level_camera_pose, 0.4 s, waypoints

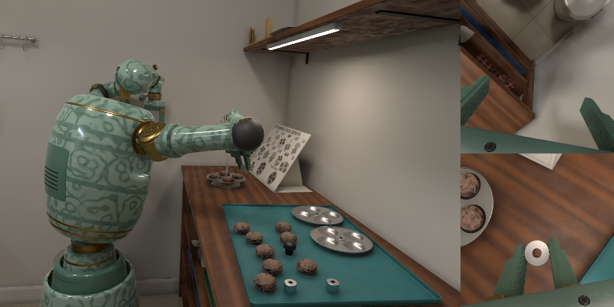R 76 309 1319, 28 87 40, 83 -1 -56, 26. L -363 209 1661, 0 100 0, -73 0 69, 110. Base. Camera 450, 1 19 98, 100 -6 0
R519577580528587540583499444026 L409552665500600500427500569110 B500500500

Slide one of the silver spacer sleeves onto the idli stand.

R505569613528587541583500445021
